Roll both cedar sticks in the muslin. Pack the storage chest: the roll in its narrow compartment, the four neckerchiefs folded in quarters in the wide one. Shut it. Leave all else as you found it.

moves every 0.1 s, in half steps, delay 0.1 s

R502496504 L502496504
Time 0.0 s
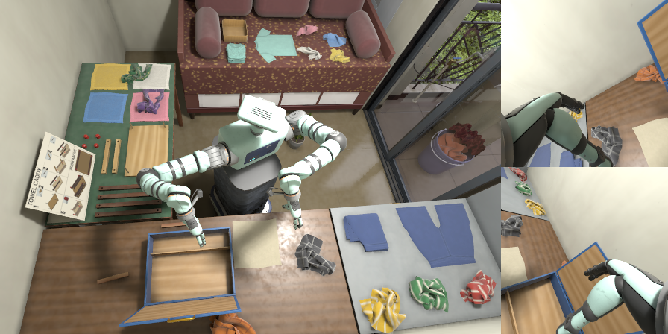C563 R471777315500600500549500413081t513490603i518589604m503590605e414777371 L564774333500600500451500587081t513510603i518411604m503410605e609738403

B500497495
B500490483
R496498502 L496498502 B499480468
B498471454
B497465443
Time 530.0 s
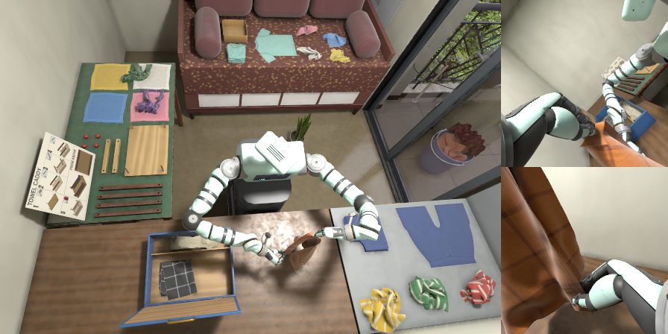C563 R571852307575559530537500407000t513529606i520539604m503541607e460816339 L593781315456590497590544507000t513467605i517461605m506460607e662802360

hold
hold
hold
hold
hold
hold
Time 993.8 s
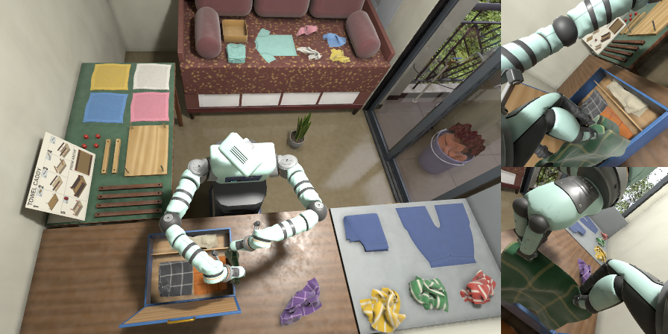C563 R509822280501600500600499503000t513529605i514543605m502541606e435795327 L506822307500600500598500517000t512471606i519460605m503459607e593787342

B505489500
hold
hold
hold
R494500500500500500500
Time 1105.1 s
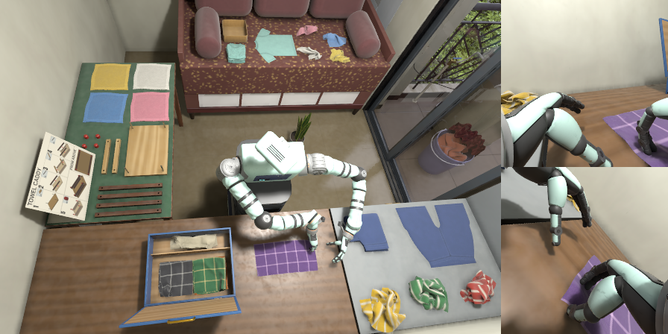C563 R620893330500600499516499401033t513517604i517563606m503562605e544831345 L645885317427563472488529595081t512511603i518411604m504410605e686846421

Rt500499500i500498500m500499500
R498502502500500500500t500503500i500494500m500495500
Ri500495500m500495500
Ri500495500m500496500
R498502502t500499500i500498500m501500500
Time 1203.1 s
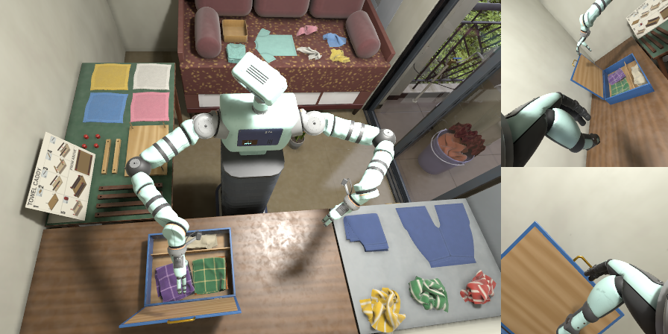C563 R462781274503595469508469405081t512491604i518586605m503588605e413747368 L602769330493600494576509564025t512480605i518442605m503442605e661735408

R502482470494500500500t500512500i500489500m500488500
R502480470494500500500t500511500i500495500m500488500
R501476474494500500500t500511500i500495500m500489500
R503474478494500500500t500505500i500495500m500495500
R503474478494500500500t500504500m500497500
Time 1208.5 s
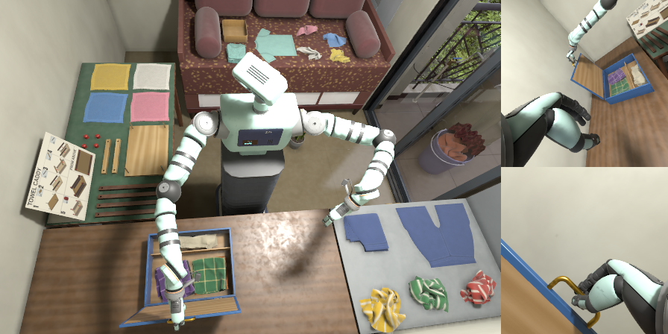C563 R463782238503593464508464407000t513529605i518543606m503542606e443750347 L602769329493600495576509564025t512480605i518442605m503442605e661735407

Rt501512496i499491497m500497498
Rt501516493i499489495m501496497
Rt501515494
Rt501515494i498489495m500496498
Rt501514495m500497499
R500490508
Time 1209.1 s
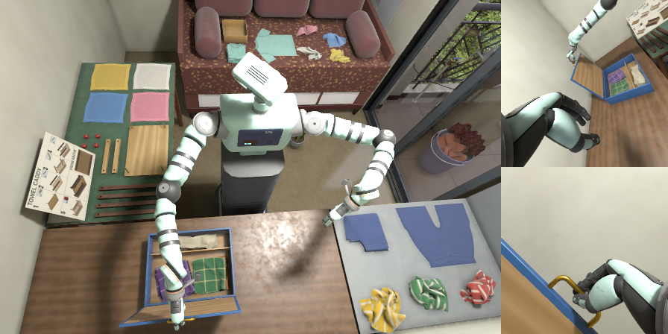C563 R463783238503593464508464407000t513532604i520540605m504539604e443750347 L602769329493600495576508564025t512480605i518442605m503442605e661735408

hold
hold
hold
R499492510502500500500
R499492516504500500500
R499492524
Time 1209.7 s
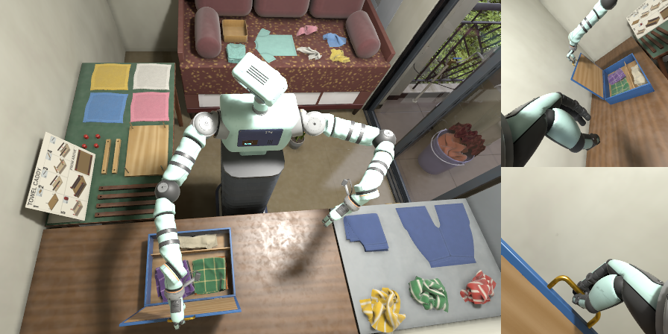C563 R463783239503594465508465407000t513531604i520540605m504539604e442750348 L602769329493600495576508564025t512480605i518442605m503442605e661735408

R498490532502500500500t502515494
R498490540504498500500
R497490546506498500500e461492522
R497490554506500500500e457488524
R497492560506500500500
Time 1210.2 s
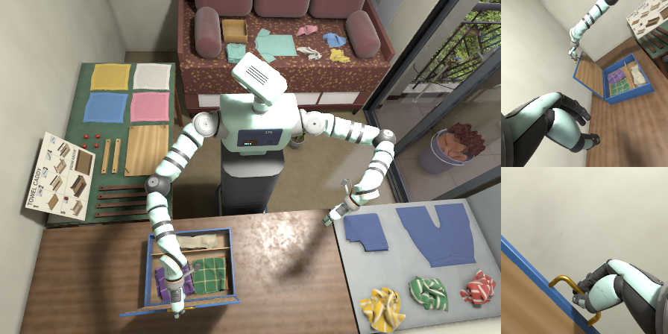C563 R462782248503595468508468406000t514531604i520540605m504539604e433750352 L602769329493600495576508564025t512480605i518442605m503442605e661735408

R497490564506500500500
R496492568508500500500
R496496568508498500500
R496498568508498500500
R496500570508500500500
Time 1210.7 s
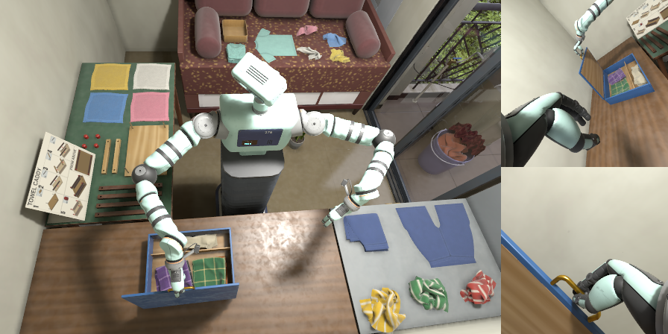C563 R460782265502596473509473404000t513531604i520540605m504539604e420748362 L602769329493600495576508564025t512480605i518442605m503442605e661735408

R498502570508500500500
R498504568508498500500
R498506566506498498500
R498508566506500500500
R498510566508500500500t503515495i496489495m500499500
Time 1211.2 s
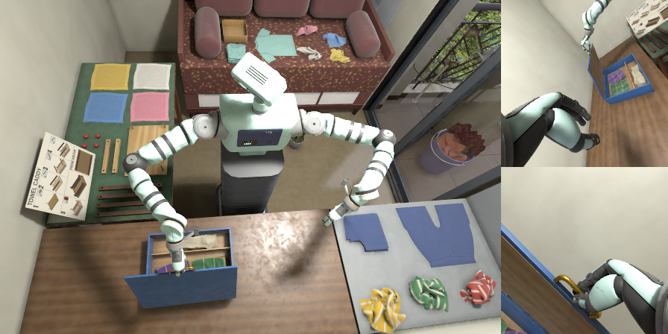C563 R459786282502598478509478403000t513531604i520540605m504539604e410745372 L602769329493600495576508564025t512480605i518442605m503442605e661735408

R499510562508500500500
R499512560506500500500
R499514556506500500500
R499514550506500500500
R499512546506498500500t504516494
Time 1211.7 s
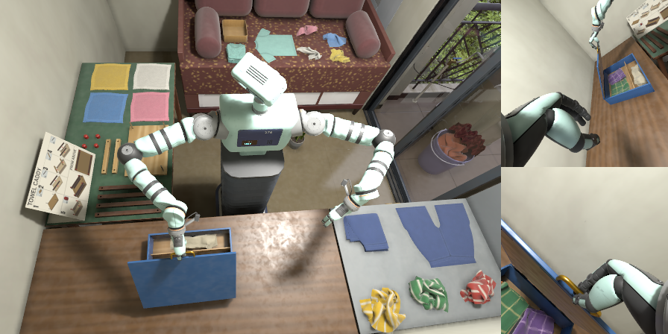C563 R457792298501599483508483402000t513531604i519540605m504539605e404743381 L602769329493600495576508564025t512480605i518442605m503442605e661735408

R500512544
R502510536504500502500
R502504528
R503500522502500500500
R503498516502500500500
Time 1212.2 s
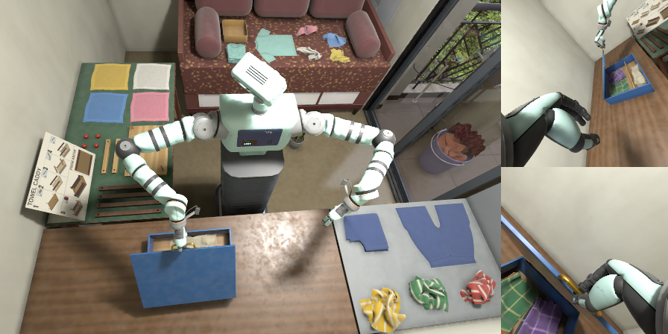C563 R456797306501599486509486401000t514531605i519541605m504540605e402742386 L602769329494600495576508564025t512480605i518442605m503442605e661735408

R503494512
hold
hold
R504496508
R505504512502500500500e500500496
R503510518e500500498
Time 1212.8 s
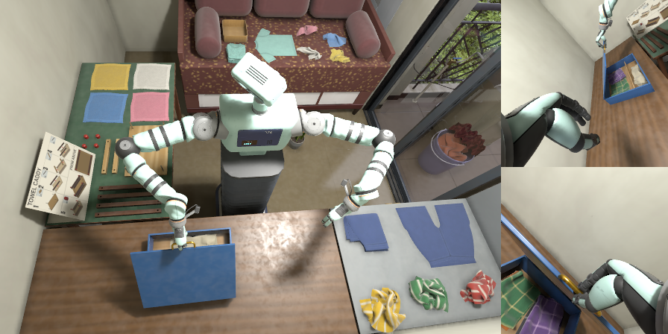C563 R456798307501599487509487401000t514531605i519540605m504540605e401742387 L602769329494600495576508564025t512480605i518442605m503442605e661735408

R503514524502500500500i498490496e498502504
R502518528e496504506
R502522532502498500500
R502528538i495489495m500498499
R502534544500500502500
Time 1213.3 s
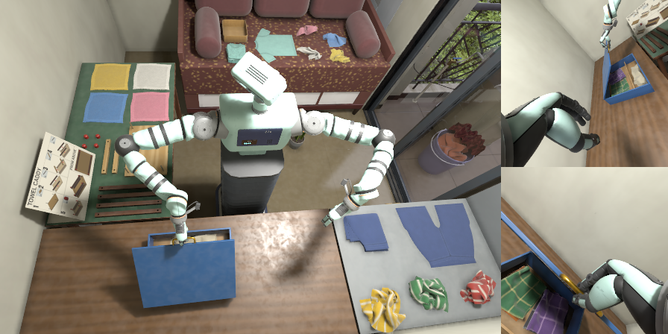C563 R456804314501599489509489401000t513531604i521539605m504539604e400741390 L602769329493600495576508564025t512480605i518442605m503442605e661735407

R502536544498500502500t505517493
R500538542496500500500
R500540540
R502540538498500500500
R502542538498500500500
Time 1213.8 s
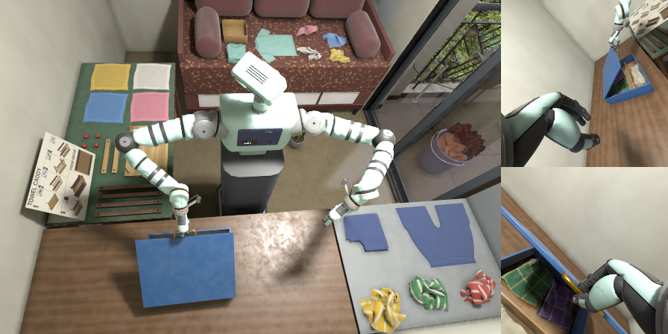C563 R455815324501599487509487401000t514532604i520539605m504538604e398745395 L602769329493600495576508564025t512480605i518442605m503442605e661735407

R500544536498500500500
R500544534496500500500
R502546532
R502548532498500502500
R500548530496500502500i497491496m500499499
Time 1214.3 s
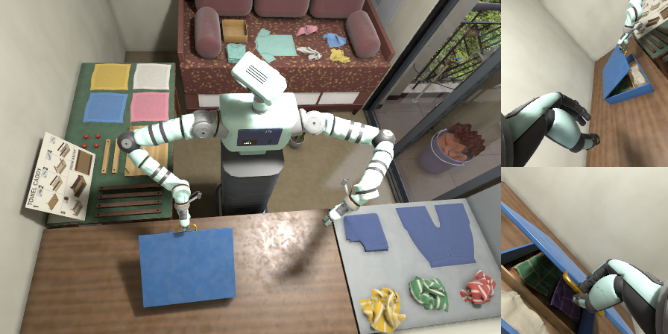C563 R454828333502599484508484402000t514532604i519539604m504538604e397752400 L602769329493600495576508564025t512480605i518442605m503442605e661735407

R501548526494500500500
R501550526490500499500e507546520
R501548524488500499500e507546524
R501546520490498499500e511548525
R503544518490498499500e511544523
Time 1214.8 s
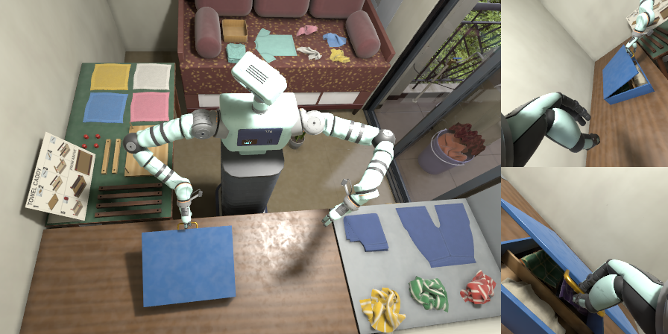C563 R453843340502597476508476403000t514532604i519539604m504537603e399766408 L602769329493600495576508564025t512480605i518442605m503442605e661735407

R503538516490500499500e513542521
R501532512492500500500e511534517
R501524510494500502500
R504516508 L504498502
R504510506498500500500
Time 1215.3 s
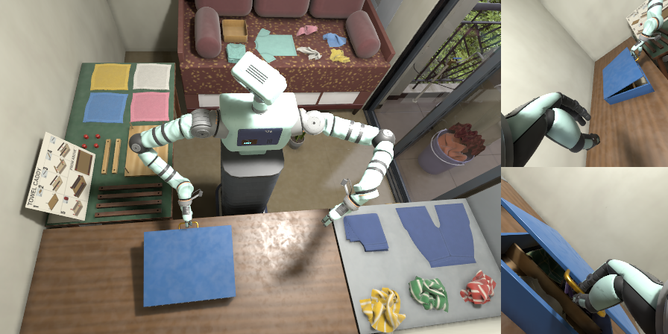C563 R453853343503595469509469405000t514532604i519539604m504537603e401774412 L602769329493600495576508564025t512480605i518442605m503442605e661735407

hold
hold
hold
R502508502
R500516502498500502500
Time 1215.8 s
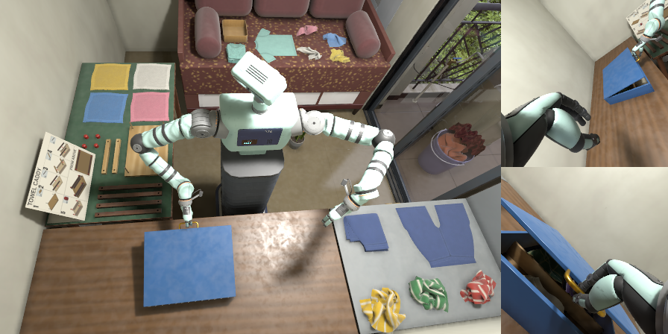C563 R453854343503595468509468406000t514532604i519539604m504537603e401775413 L602769329493600495576508564025t512480605i518442605m503442605e661735407

R500520502496500502500
R500520502496500500500
R500522502496500500500
R500524504494502500500
R500524502i497492496
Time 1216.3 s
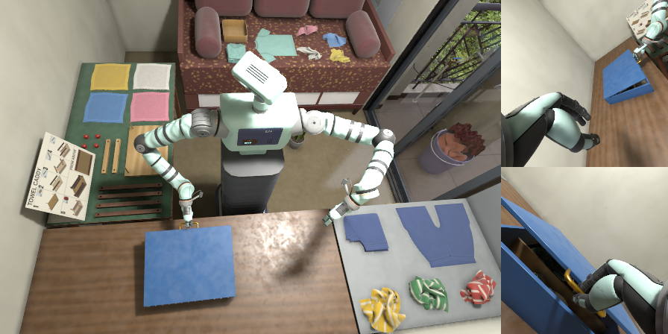C563 R453860344503593465509464407000t514532604i519538604m504537603e404781416 L602769330493600495576509564025t512480605i518442605m503442605e661735407

R502522502496500502500
R502520502494500502500i498493497
R500518504i501494498e512518501
R500516504496500500500i502495498e510514499
R500514502
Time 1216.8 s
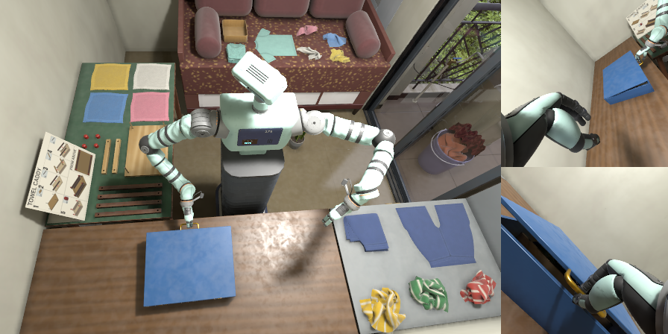C563 R453866345503592460508460409000t513532604i517539604m504537603e407786417 L602769329493600495576509564025t512480605i518442605m503442605e661735407

R500512502498500500500i499492497
R500508500
R502506500498500500500
R502506500i498492496
R500506500498500502500t500513496i497491496
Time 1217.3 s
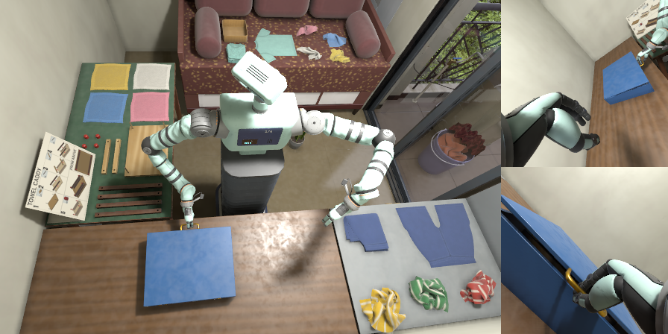C563 R453870345504591458508458410000t514533604i519539605m504537603e409789418 L602769329493600495576509564025t512480605i518442605m503442605e661735407

R500504500t500513495
R500504500
R498504500500500500500t502514495
R498502500498500500500i502491497
R498502500
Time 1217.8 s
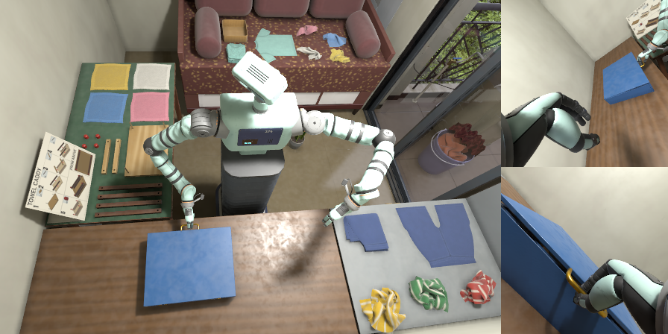C563 R453872345504590457508457410000t512532604i515539604m504537603e410790418 L602769329493600495576509564025t512480605i518442605m503442605e661735407

R498502502i501492497
R500500502t502515494i499492496
R500500502m500498499
R500500500
Rt502513495i498491496
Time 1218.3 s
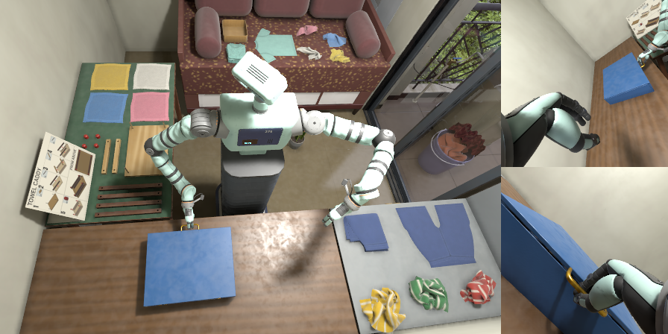C563 R453873345503590456508456410000t513533604i518539604m504537603e411791419 L602769329493600495576509564025t512480605i518442605m503442605e661735407

Ri498490495
hold
hold
R500502500t501507498i500495498m500499500
Rt500501500i501500500m500501500
R500500504t500499500i500501500
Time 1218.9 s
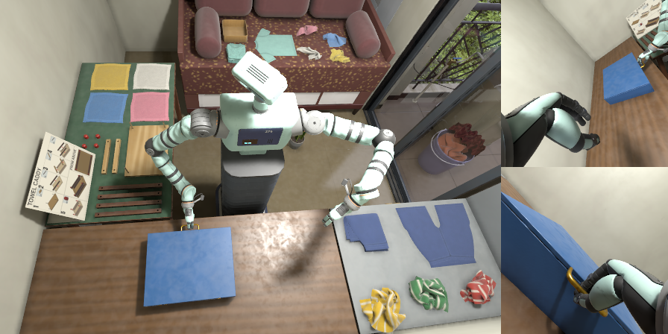C563 R453874345503590456508456411000t512532604i518540605m504537603e411792418 L602769329493600495576509564025t512480605i518442605m503442605e661735407

R500500508t500499500i500502500m500502500
R500500508t500497500i500504500m500505500
R498500508t500491500i500508499m500514501
R498500508i500512500m500512501
R500500508t500495501i500510501m500510502
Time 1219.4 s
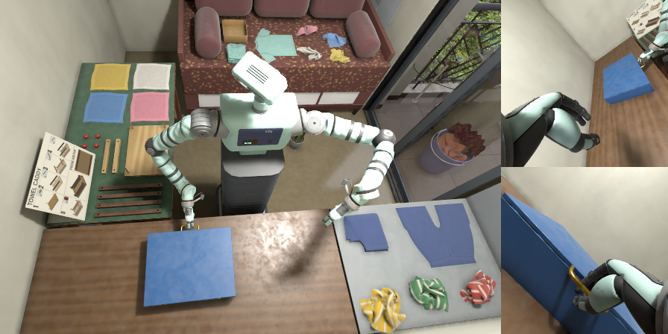C563 R453875346503590456508456410007t512527604i518546604m504547604e411792419 L602769329493600495576509564025t512480605i518442605m503442605e661735407

R500500506t500499500m500507501
R500500504m500506502
hold
Rm500504501
Rm500504501
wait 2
R500496502m500504501
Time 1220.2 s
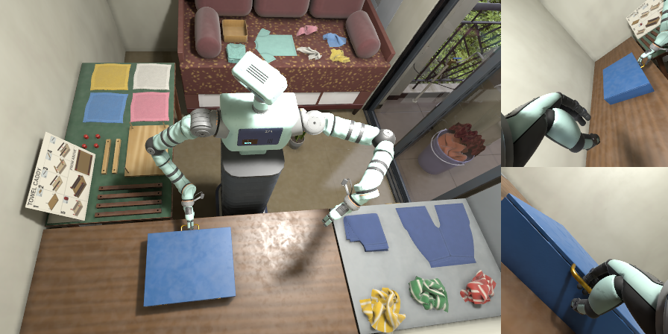C563 R453875347503590456508456410017t512525604i518554605m504554605e411792420 L602769329493600495576509564025t512480605i518442605m503442605e661735407

R500492502
R500488502
R500486502
R500482500
R500478500m499500500
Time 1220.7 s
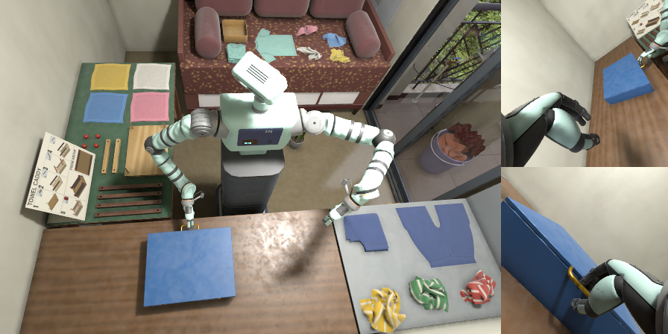C563 R453872348503590457508456410018t512525604i518554605m504557606e410790421 L602769329493600495576509564025t512480605i518442605m503442605e661735407

R500472502m500498500
R500468502m500497499
R500466502e484478495
R500464504
R500462502
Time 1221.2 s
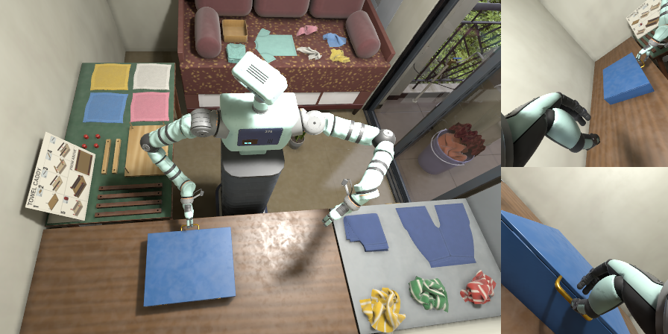C563 R453865348503590457508456410017t512524604i518554605m503555605e407786421 L602769329493600495576509564025t512480605i518442605m503442605e661735407

R500462502
R500474502
hold
hold
hold
hold
